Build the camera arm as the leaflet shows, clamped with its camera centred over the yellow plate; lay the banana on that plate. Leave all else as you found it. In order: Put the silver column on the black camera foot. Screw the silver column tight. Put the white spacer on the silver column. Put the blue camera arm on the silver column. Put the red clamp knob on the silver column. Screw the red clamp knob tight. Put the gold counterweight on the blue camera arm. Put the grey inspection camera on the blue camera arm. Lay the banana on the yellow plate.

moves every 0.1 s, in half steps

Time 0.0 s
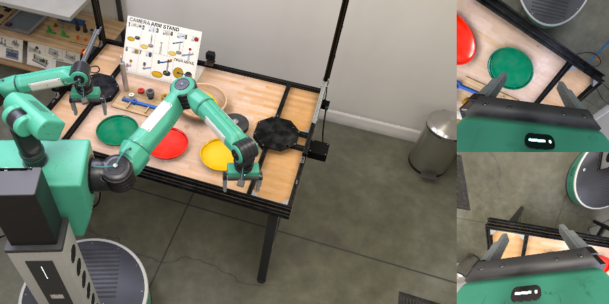C548 R523850515500600500400500496110e468800589 L367852612501600500400501495110e277818601

R499498497 L499498497
B501497497
B505491490
B511482480
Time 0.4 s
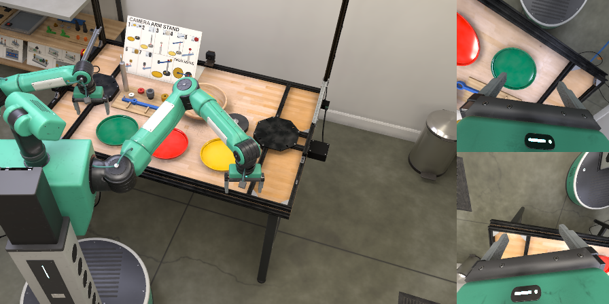C548 R526850513501600500400501498110e472800589 L372852613501600501400501497110e280818603

B516473470
B519465461
R501500498 B523457452
B526452446
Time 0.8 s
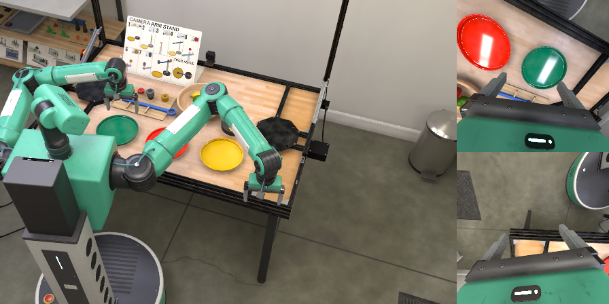C548 R545850500500600499401500511110e497800583 L405852619501600500401501510110e309818619

L499498497 B528446440
B529443436
B530442435
B531441434
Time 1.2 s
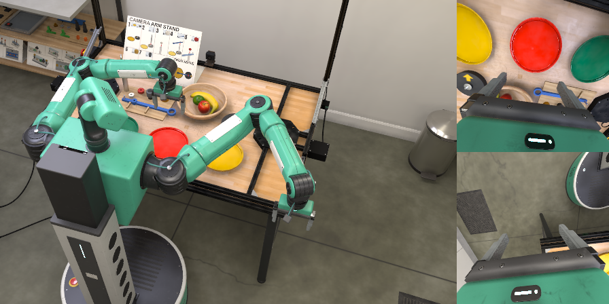C548 R569850476500600499405500530110e538800566 L455852620501600500404501529110e360818638

B530442436
B528446440
B526450444
B524455450
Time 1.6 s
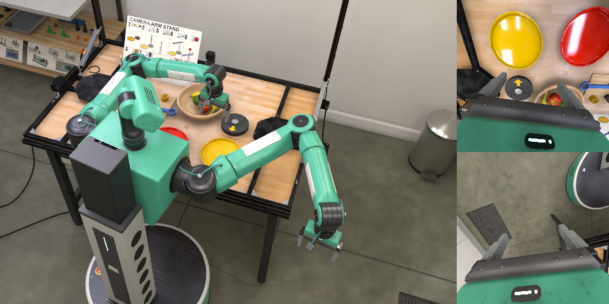C548 R587850449500600500412500547110e573800543 L501852611500600500411500546110e412818647

B521462458
B516471467
B512479476
B507488486
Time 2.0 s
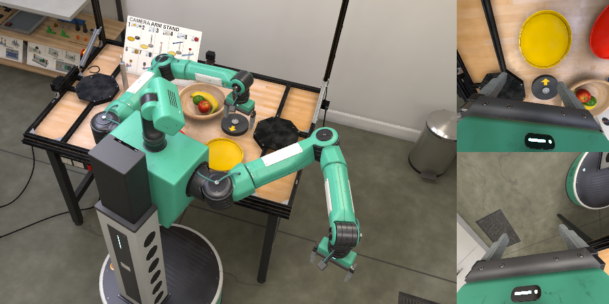C548 R594850435500600500416500555110e591800528 L523852604500600500416500554110e442818648

hold
hold
hold
hold
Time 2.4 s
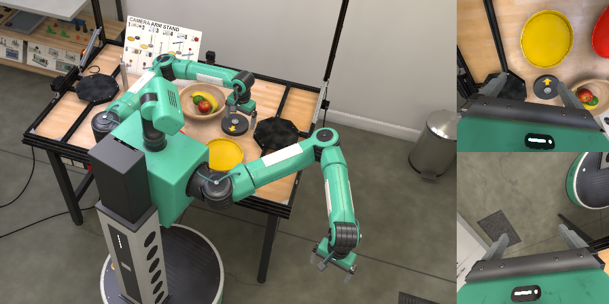C548 R593850435500600499417500555110e593800526 L524852604501600500416501554110e444818648

hold
hold
hold
L474494515500490500460e473474512
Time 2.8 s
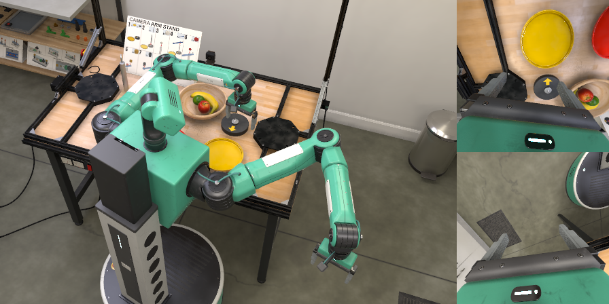C548 R594850434500600499417500555110e593800526 L523852604501600500416500554110e445818648

L449490532500480500460e439442524
L425484548500472500460e412444531
L411482555500466500460e403472532
L408482556500464500470
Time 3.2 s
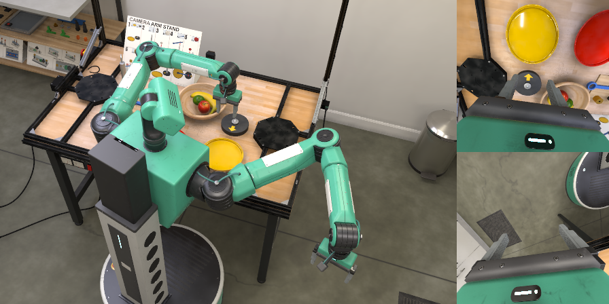C548 R594850434500600499417500555110e593800526 L509849614501600500407500536062e427808655

L407482558500464500500
L409482559500464500500
L409482559499464502500
L407482558499464502500
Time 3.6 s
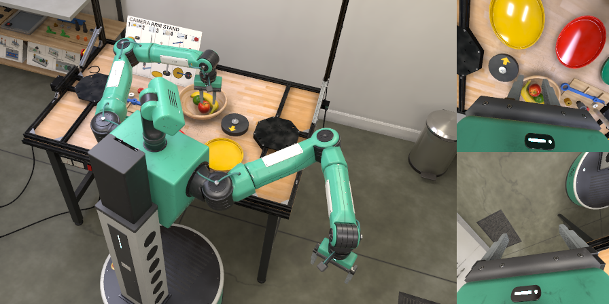C548 R594850434500600499417500555110e593800526 L487845629501600500400501505040e403808659

L409482559500464500500
L409482559500464500500e398498493
L410482557499464502500e401494487
L410484557499464502500
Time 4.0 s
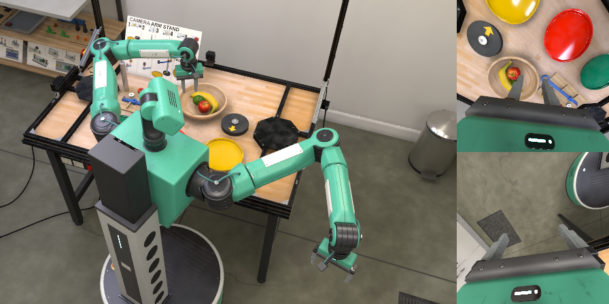C548 R594850434500600499417500555110e593800526 L467842642501600500403501477040e380808658

L407484558500464500500
L406484560500464500500
L407482558500464500500
L410482557501464503500
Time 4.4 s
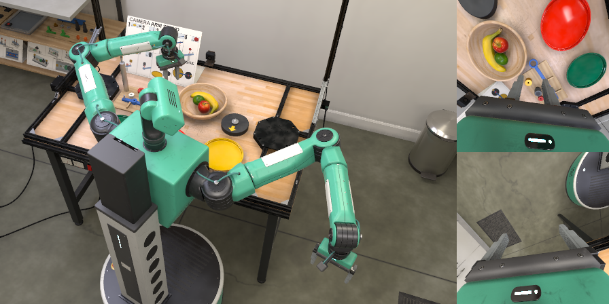C548 R594850435500600499417500555110e593800526 L447838655501600500413501451040e359810652

L409482559501464503500
L410484557500464500500e436502466
L407482558500462500500
L407482558502464501500
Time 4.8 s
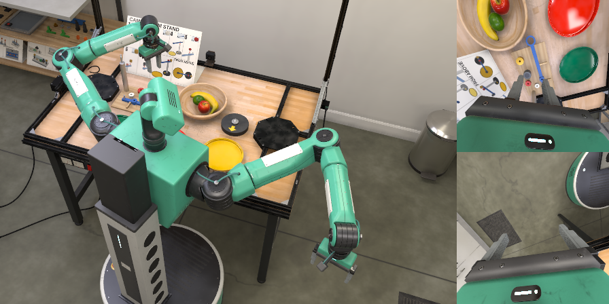C548 R594850435500600499417500555110e593800526 L427835668501600500430501428040e344811644

L409482559502464501500
L410482557499464502500
L410484557499464502500
L409484559502464501500
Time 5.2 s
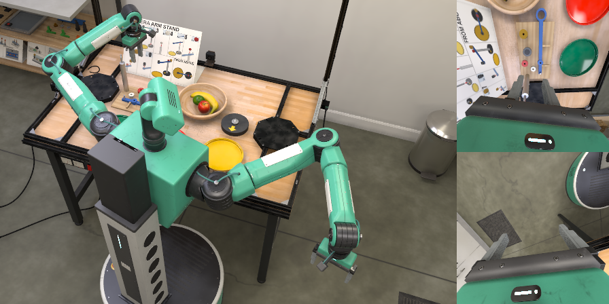C548 R594850435500600499417500555110e593800526 L406831682501600499453500412040e335814638

L412484556502464501500
L419488552502466501500e481496483
L427498547502468501500
L450518530502478501500
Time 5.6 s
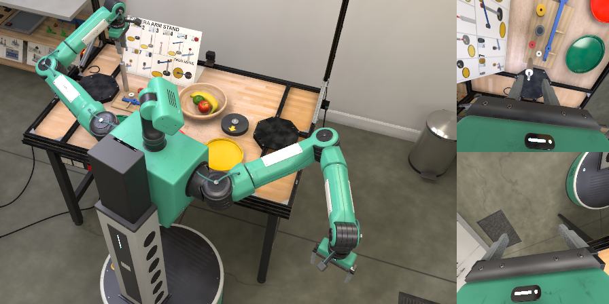C548 R594850435500600499417500555110e593800526 L389830693501600500476500403040e329814633

L474534515
L489530506499498502500
L497520501
hold
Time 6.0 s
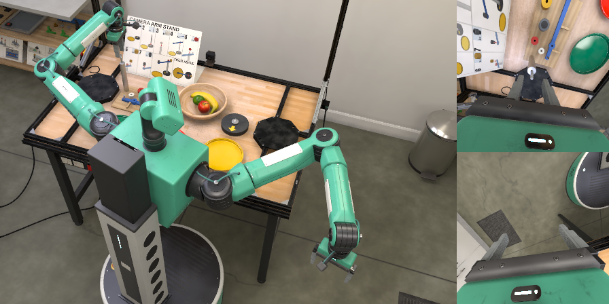C548 R594850435500600499417500555110e593800526 L387836694500600499478499402040e328816632

L502500496
hold
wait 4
L499496497
hold
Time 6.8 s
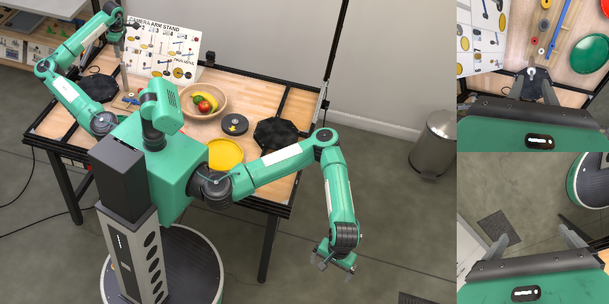C548 R594850435500600499417500555110e593800527 L387836694500600500478500402040e328816632

hold
hold
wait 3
L503522499
L502546501503500499500
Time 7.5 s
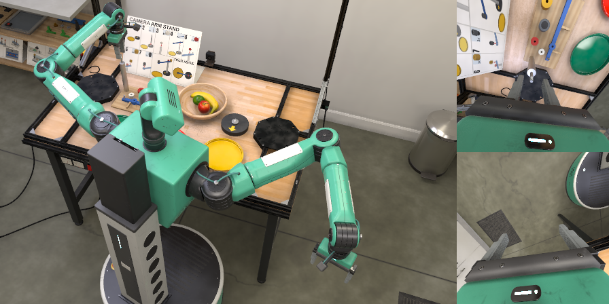C548 R594850435500600499417500555110e593800526 L388840694500600500478500402040e327816632

L499556502
L500554500
L501552498
L499546497
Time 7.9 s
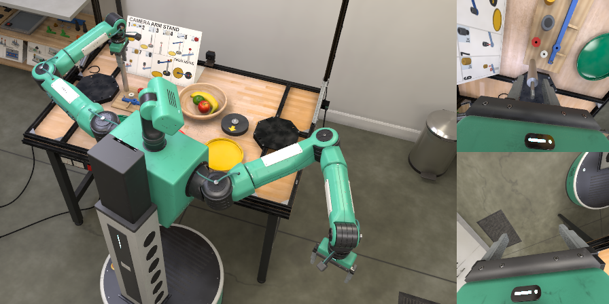C548 R594850435500600499417500555110e593800526 L388852695501600500478501402040e325819630

L499534497
L499520497
hold
hold
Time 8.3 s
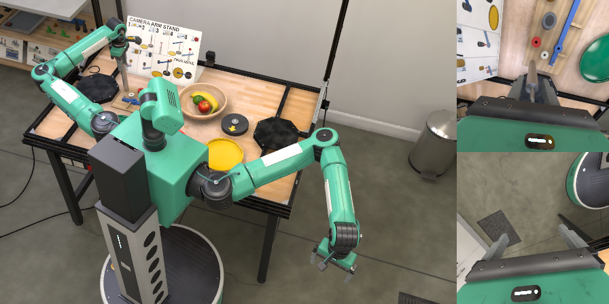C548 R594850435500600499417500555110e593800527 L388856695501600501478501402040e324820629

L500498500500500500460
hold
hold
L499498497
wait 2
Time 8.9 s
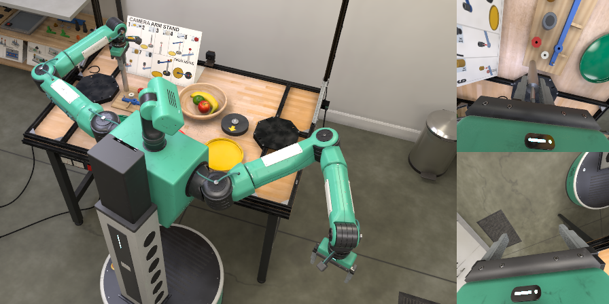C548 R594850435500600499417500555110e593800527 L388856695501600501478501402025e324820629

L499470497
L503442497
L522430490502492501500
L546432479502482501500
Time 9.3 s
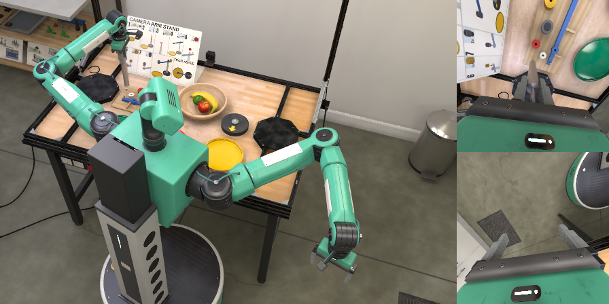C548 R594850435500600499417501555110e593800527 L390847694501600501481501402025e326818631

L571448468500474500500
L587470461499468502500e541482535
L594480460499464502500e547480538
L595480458500462500500e548480536
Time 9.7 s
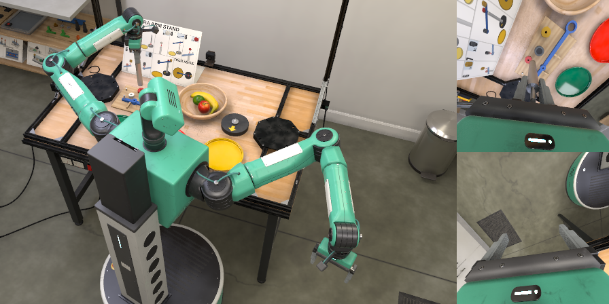C548 R594850435500600499417500555110e593800526 L411838685500600500508500400025e335815638

L594480460501464498500e550478535
L594482460500464500500
L595482458500462500500
L595482458500462500500
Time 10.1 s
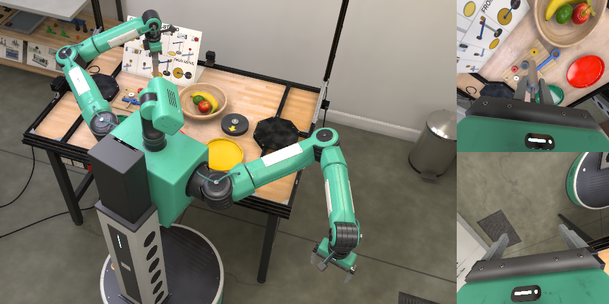C548 R594850435500600499417500555110e593800526 L432835676500600500536500407025e347810646

L595484458500464500500
L595486458500464500500
L595486458501464498500e575462524
L595488458501462498500e575452518
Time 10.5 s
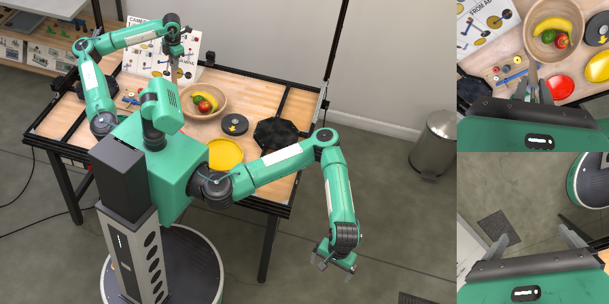C548 R594850435500600499417500555110e593800526 L453832667500600500560500420025e363804652

L595488458500462500500e582458516
L596490459500464500500
L594492460501464498500
L594494460501462498500
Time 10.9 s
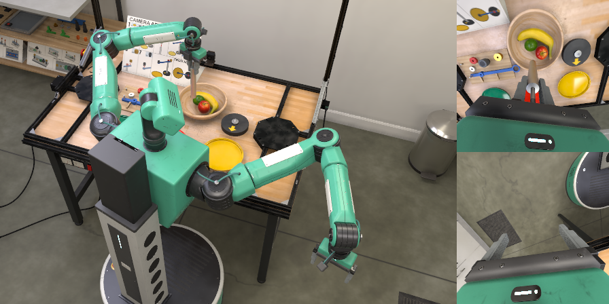C548 R594850435500600499417500555110e593800526 L475831658500600500580500441025e382797656

L592496459500464500500
L595496458500464500500
L595496458503464499500
L592496459503464499500e593478488
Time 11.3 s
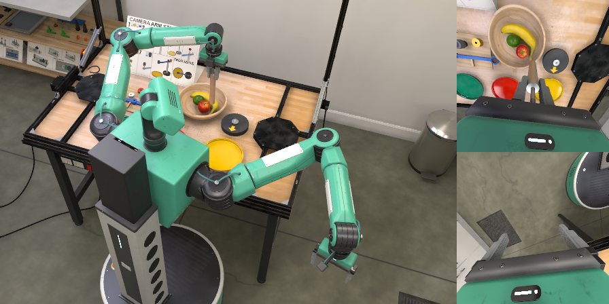C548 R594850435500600499417500555110e593800526 L497831649500600500594500465025e403793656

L591496461501464498500e593476482
L591498461500464500500e595484478
L581504465500466500500
L562514473501472498500
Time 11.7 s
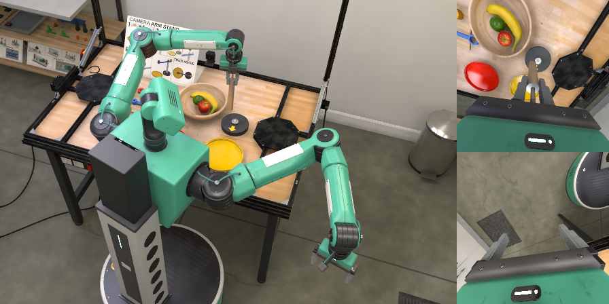C548 R594850434500600499417500555110e593800526 L515831642500600500599500489025e423789651

L536530483501484498500
L515540491
L503532497
L498516499
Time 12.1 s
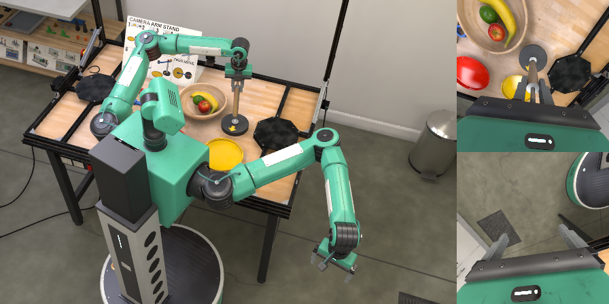C548 R594850435500600499417500555110e593800526 L520839639500600500600500496025e428792650

L496506498
hold
hold
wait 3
L496496500
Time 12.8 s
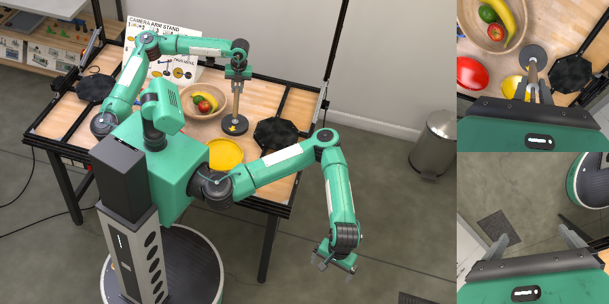C548 R594850434500600499417500555110e593800526 L520840639500600500600500496025e428793651

hold
hold
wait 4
L498510499
L500522500
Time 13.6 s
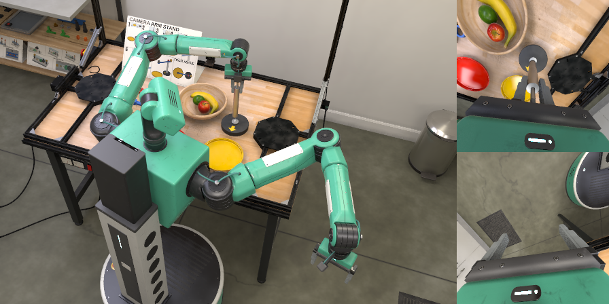C548 R594850434500600499417500555110e593800526 L520841639500600500600500496025e428793651

L500522500
L498516499
L496512498
L496508498
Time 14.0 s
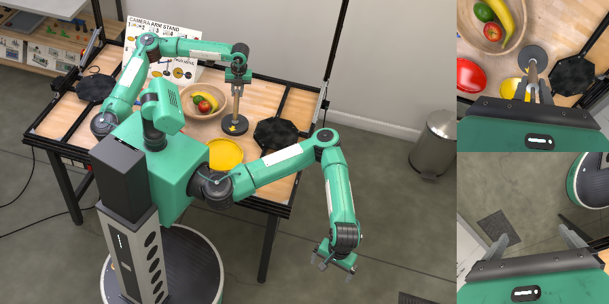C548 R594850435500600499417500555110e593800526 L521846639501600500600499496025e428795651

L498504499
hold
hold
hold
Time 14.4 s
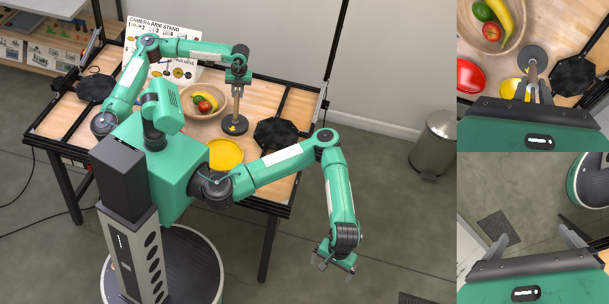C548 R594850434500600499417500555110e593800526 L521847639500600500600500496025e428796651

L496502498
L497508497
L497506497
L499502497498506499500
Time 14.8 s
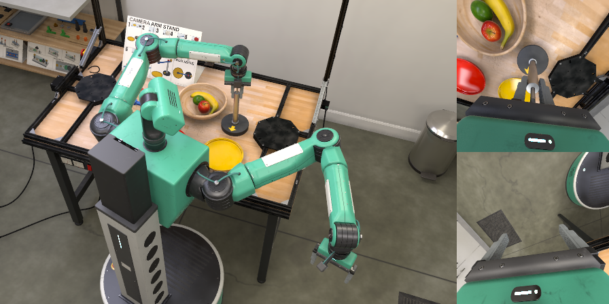C548 R594850434500600499417500555110e593800526 L520848639501600500600499495025e428796652

L499502497498542499500
L499502497498580499500
L499502497498596499500
R498498499 L498502499498600499500
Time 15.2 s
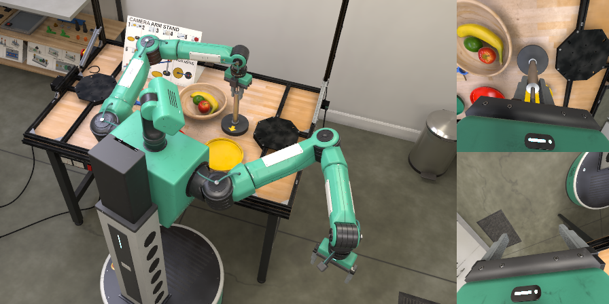C548 R594850434500600499417500555110e593800526 L521848639501600500580499440025e428799652

L498502499500602500500
L496502498500602500500
L496502498500600500500
L498502499500600500500e506512501
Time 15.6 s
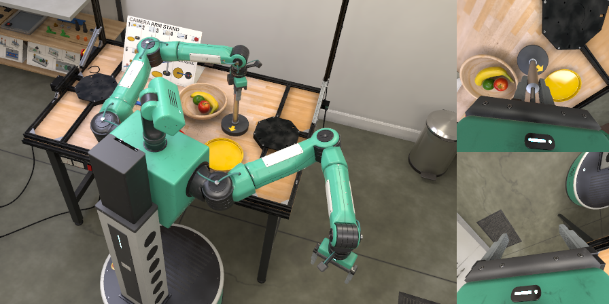C548 R594850434500600499417500555110e593800526 L521848639501600500516500401025e428802653

L498502499500600500500
L496502498500600500500
L497502501500600500500
L497502501500602500500
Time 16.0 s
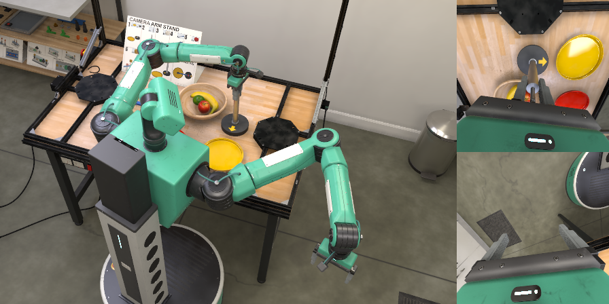C548 R594850434500600499417500555110e593800526 L521848639501600500443500418025e429804653

L497502501500600500500
L497502501500600500500
L497502501500600500500
L497502501500602500500e504506500
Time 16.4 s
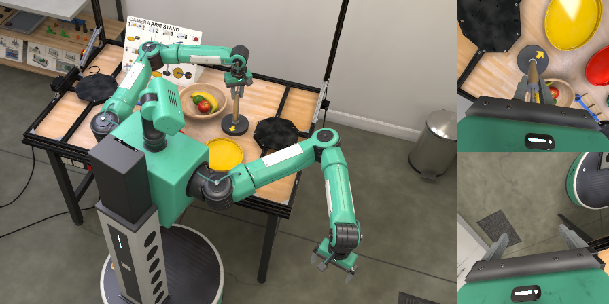C548 R594850434500600499417500555110e593800526 L520848639501600500402501480025e429807654

L499502502500600500500
L499502502498600499500
L499502502498602499500
L499502502498600499500
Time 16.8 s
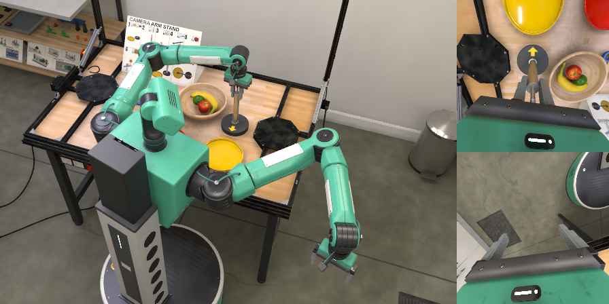C548 R594850434500600499417500555110e593800526 L520848639501600500416500554025e429808654

L500500500498600499500
L500500500498600499500
L500500500498600499500
L500500500498596499500
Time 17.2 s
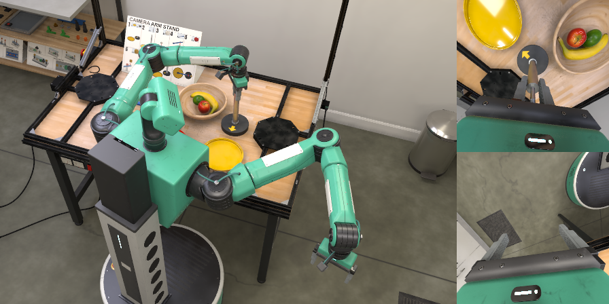C548 R594850434500600499417500555110e593800526 L520848639501600500476500597025e430810654

L500500500498558499500
L500500500498520499500
hold
hold
L500502500498500499510
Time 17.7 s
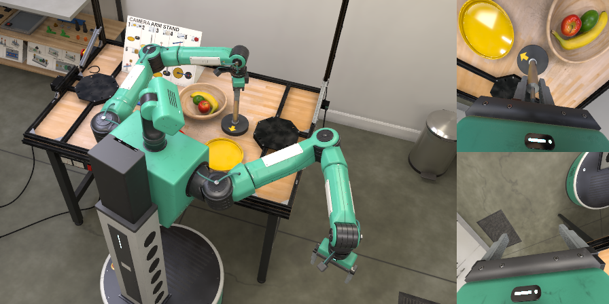C548 R594850434500600499417500555110e593800526 L520848639501600500492500600025e430811654

hold
hold
hold
L496498498500478500500
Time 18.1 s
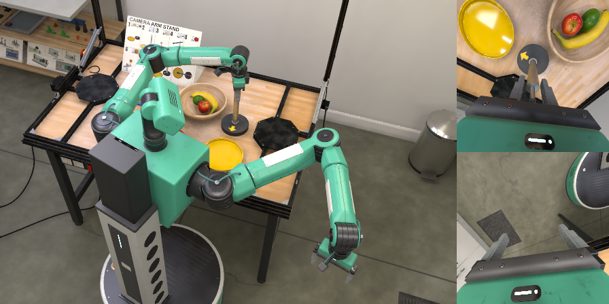C548 R594850434500600499417500555110e593800526 L521848639501600500492500600035e430811654

L498498499500436500500e501490498
L498498499500406500500
L498498499500398500500
L496498498500396500500
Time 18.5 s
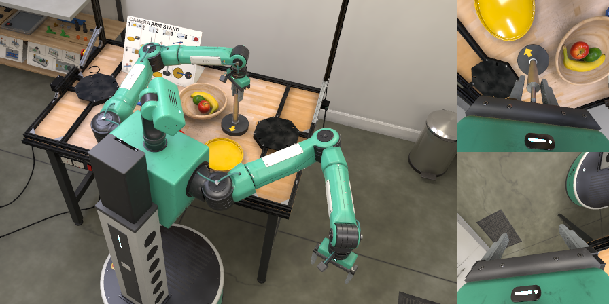C548 R594850434500600499417500555110e593800526 L521848639501600500436501577035e430809654

L496498498500396500500
L498498499500396500500
L498498499500396500500
L496498498500396500500
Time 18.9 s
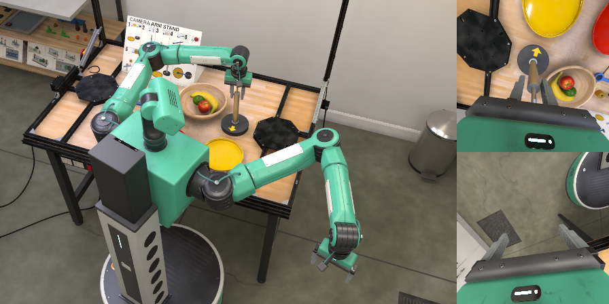C548 R594850434500600499417500555110e593800526 L521848639501600500400501507035e429808654

L496498500500398500500
L497498501500398500500
L498498499500396500500e503488497
L498498499500398500500
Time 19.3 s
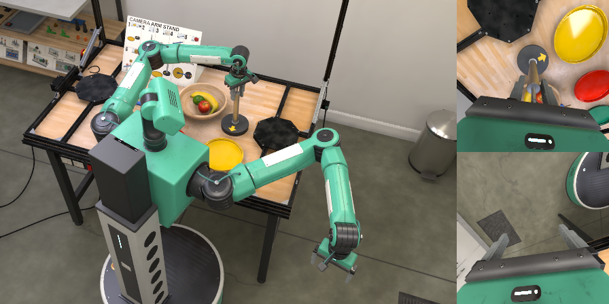C548 R594850435500600499417500555110e593800526 L521848639501600500425500434035e429806653

L496498498500396500500
L496498498500396500500
L497498501500396500500
L497498501500396500500
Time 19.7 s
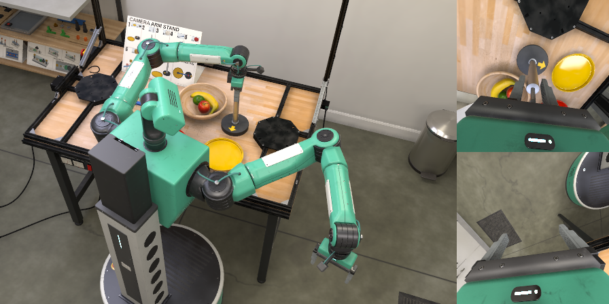C548 R594850434500600499417500555110e593800526 L521848639501600500485500401035e429804653

L498498499500398500500
L496498498500398500500e504482495
L496498498500396500500
L497498501502396501500
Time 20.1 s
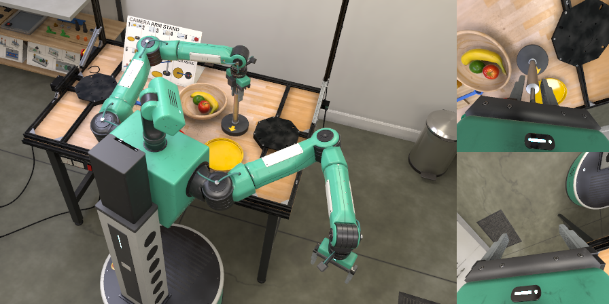C548 R594850434500600499417500555110e593800526 L521848639501600500568499427035e428800653

L498498499500398500500
L498498499500396500500
L496498500500398500500
L496498498500396500500
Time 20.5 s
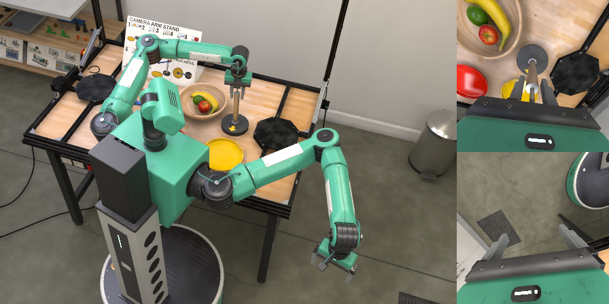C548 R594850434500600499417500555110e593800526 L521848639501600500600499497035e428797652

L498498499499398502500
L498496499499398502500
L498498499500396500500
L496498498500422500500e502484495
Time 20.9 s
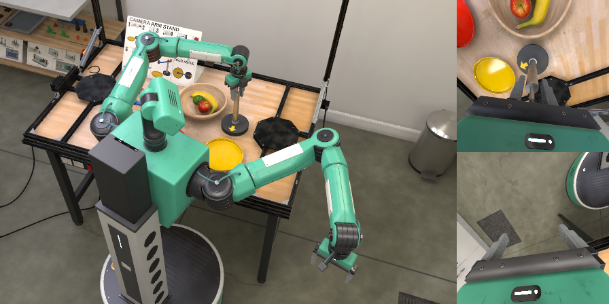C548 R594850434500600499417500555110e593800526 L521848639501600500579500561035e428794651

L496498500500462500500
hold
hold
L498498499500500500466
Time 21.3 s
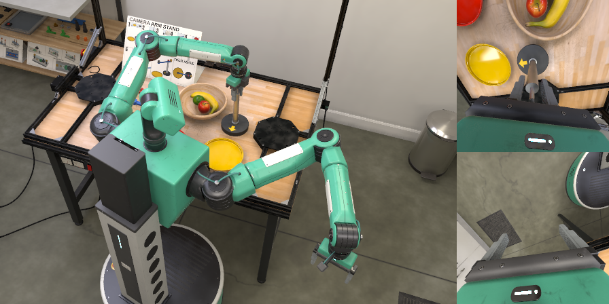C548 R594850434500600499417500555110e593800526 L521848639501600500560500580035e427792650

hold
hold
hold
L498498499500524500500
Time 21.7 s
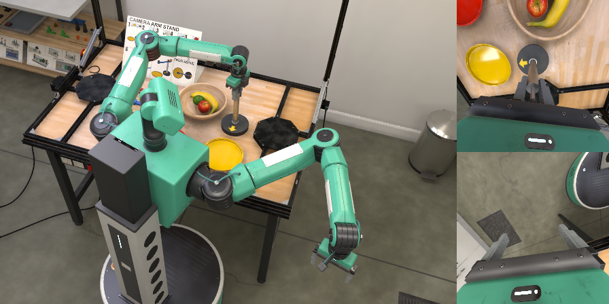C548 R594850434500600499417500555110e593800526 L520848639501600500560500580025e428792650

L498498499500568500500
L498498499500596500500
L498498499500602500500
L498498499500604500500
